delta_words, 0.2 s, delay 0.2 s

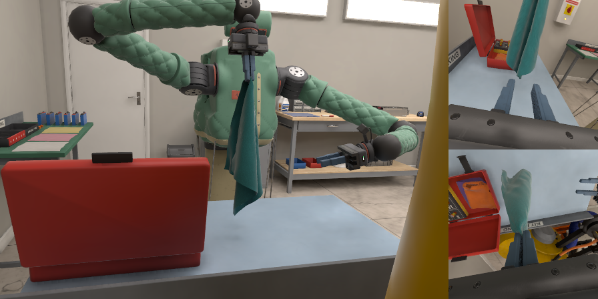R 75 11 1008, 9 95 -30, 96 0 27, 3. L 322 264 1025, -97 24 -7, -7 0 100, 30. Base. Camera 504, 1 22 97, 100 -4 0

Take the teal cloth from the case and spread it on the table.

R left 2 near 6 cw 12 close 2 L right 0 tipaway 0 B500500500
